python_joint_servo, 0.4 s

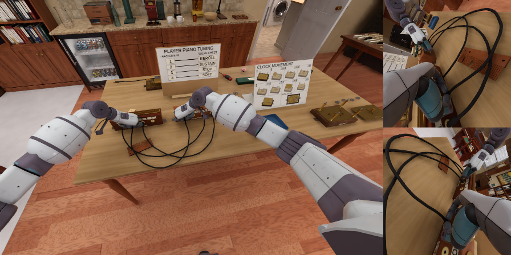R joints 62 30 -57 85 63 -57 -59, 776 -53 845, 41 -11 -90, 1 99 -12, 0, tips 26 44 134, 28 70 135, 9 55 79. L joints 53 45 -44 88 73 -57 -70, 757 265 843, 39 14 -91, -10 99 11, 0, tips 25 -43 134, 27 -70 136, 9 -56 79. Torso joints 530. Base. Head -8 50. Camera 151 -11 1502, 64 -9 -77, -14 -99 0
right.servo_j([1.084, 0.521, -0.996, 1.483, 1.101, -0.994, -1.027])
right.gripper.move(0.000)
right.move_thumb(0.026, 0.044, 0.134)
right.move_index(0.028, 0.070, 0.135)
right.move_middle(0.009, 0.055, 0.079)
left.servo_j([0.922, 0.779, -0.773, 1.530, 1.273, -1.003, -1.225])
left.gripper.move(0.000)
left.move_thumb(0.025, -0.043, 0.134)
left.move_index(0.027, -0.070, 0.136)
left.move_middle(0.009, -0.056, 0.079)
torso.move(0.530)
base.move(0.000, 0.000, 0.000)
head.move(-0.138, 0.873)

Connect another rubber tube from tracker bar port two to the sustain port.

right.servo_j([1.024, 0.530, -0.909, 1.427, 1.313, -0.898, -1.189])
right.move_thumb(0.027, 0.064, 0.123)
right.move_index(0.031, 0.051, 0.123)
right.move_middle(0.009, 0.055, 0.078)
left.servo_j([0.864, 0.767, -0.681, 1.453, 1.500, -0.945, -1.392])
left.move_thumb(0.028, -0.064, 0.123)
left.move_index(0.032, -0.050, 0.123)
